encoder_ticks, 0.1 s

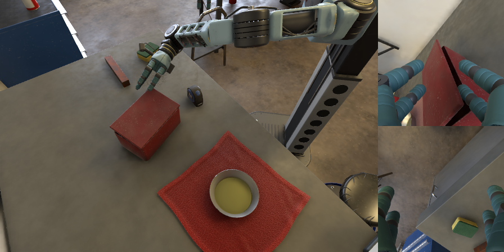R joints 101 13 -82 74 -83 103 152, 505 -23 228, 0 0 -100, 0 100 0, 112, tips 19 -66 131, 19 66 131, -19 66 131, -19 -66 131. L joints 95 26 -125 65 -141 95 -28, 644 410 138, 31 92 -26, 43 -38 -82, 42, tips 19 29 131, 19 -29 131, -19 -29 131, -19 30 131. Torso joints 735. Camera 371 906 676, 14 -55 -82, -98 -20 -4
3196,2198,1117,2887,1108,3221,3779,112,19,-66,131,19,66,131,-19,66,131,-19,-66,131,3125,2342,627,2786,446,3134,1735,42,19,29,131,19,-29,131,-19,-29,131,-19,30,131,735

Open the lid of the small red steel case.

3196,2199,1117,2888,1107,3221,3779,112,19,-66,131,19,66,131,-19,66,131,-19,-66,131,3196,2401,627,2891,449,3176,1719,42,19,29,131,19,-29,131,-19,-30,131,-19,28,131,735
